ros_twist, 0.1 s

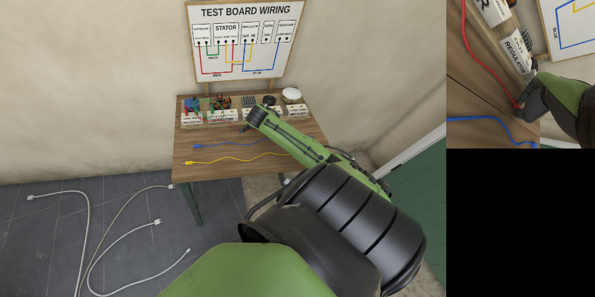R 385 -555 15, -39 -41 -83, 72 -69 0, 0, tips 15 35 124, 17 56 126, 6 44 67, -10 40 59. Base. Camera 106 -45 613, 46 -37 -81, -63 -78 0

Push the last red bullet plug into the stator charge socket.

twist: {linear: {x: -0.012, y: 0.047, z: 0.077}, angular: {x: -0.04, y: -0.41, z: -0.24}}
gripper: {position: 0.000}
thumb: {thumb_x: 0.000, thumb_y: 0.009, thumb_z: -0.005}
index: {index_x: 0.000, index_y: 0.000, index_z: 0.000}
middle: {middle_x: 0.000, middle_y: 0.000, middle_z: 0.000}
ring: {ring_x: 0.000, ring_y: 0.000, ring_z: 0.000}
cmd_vel: {linear: {x: 0.000, y: 0.000}, angular: {z: 0.00}}
